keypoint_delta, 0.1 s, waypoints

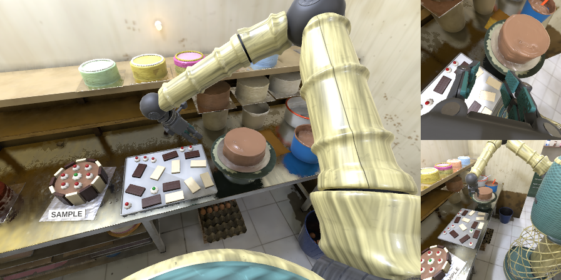R -78 519 586, 46 82 33, 59 0 -81, 56. Base. Camera 1641, 0 69 73, 100 0 0

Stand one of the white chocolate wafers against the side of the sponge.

R499500502501501499500500499 B500500501
